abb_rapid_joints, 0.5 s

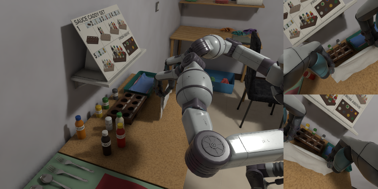R joints 132 49 -77 118 -122 86 -113, 766 -133 176, 17 0 -99, 99 0 17, 0, tips 21 40 152, 30 55 152, 6 54 151. L joints 130 39 -75 116 55 -92 72, 766 55 174, 16 0 -99, -99 -1 -16, 0, tips 21 -40 151, 31 -55 152, 7 -54 151. Torso joints 262. Base. Camera 525 982 768, 30 -79 -53, -94 -35 0
T_ROB_R: MoveAbsJ [132.1,48.5,-76.8,118.0,-122.5,86.2,-112.6], vmax, fine, tool0;
T_ROB_R: g_MoveTo 0.0;
T_ROB_R: Set_thumb [21.3,39.6,151.7];
T_ROB_R: Set_index [30.4,55.0,152.1];
T_ROB_R: Set_middle [6.4,54.3,151.5];
T_ROB_L: MoveAbsJ [130.3,38.9,-75.1,115.7,55.0,-91.9,72.0], vmax, fine, tool0;
T_ROB_L: g_MoveTo 0.0;
T_ROB_L: Set_thumb [20.6,-39.8,151.4];
T_ROB_L: Set_index [30.7,-55.2,152.4];
T_ROB_L: Set_middle [6.7,-54.1,151.2];
Set_torso [262.3];
Set_base [0.0,0.0,0.0];

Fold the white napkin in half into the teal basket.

T_ROB_R: MoveAbsJ [130.4,57.1,-75.4,117.8,-122.6,80.1,-119.4], vmax, fine, tool0;
T_ROB_R: Set_thumb [23.9,60.4,144.7];
T_ROB_R: Set_index [28.1,42.8,145.8];
T_ROB_R: Set_middle [6.8,51.7,149.8];
T_ROB_L: MoveAbsJ [131.2,29.5,-77.0,111.1,51.3,-93.6,76.2], vmax, fine, tool0;
T_ROB_L: Set_thumb [23.7,-59.3,144.9];
T_ROB_L: Set_index [28.8,-42.4,145.5];
T_ROB_L: Set_middle [6.8,-51.4,149.4];
Set_torso [261.0];
Set_base [0.0,-0.1,0.0];
